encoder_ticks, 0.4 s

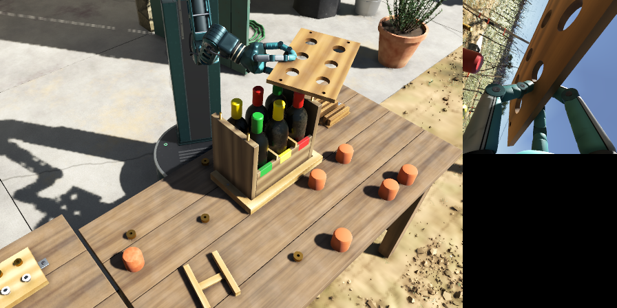R joints -2 17 120 45 -85 -30, 567 206 414, 60 76 27, -14 -23 96, 5, tips 0 -20 149, 5 3 151, -5 3 152. Torso joints 653. Base. Camera 1495 -174 1037, -68 15 -72, 22 98 0
2020,2246,3409,2561,1083,1708,5,0,-20,149,5,3,151,-5,3,152,653,0,0,2048

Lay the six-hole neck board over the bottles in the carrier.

2115,2109,3526,2507,1157,1741,19,0,0,139,-23,-13,126,24,-13,126,653,0,0,2048
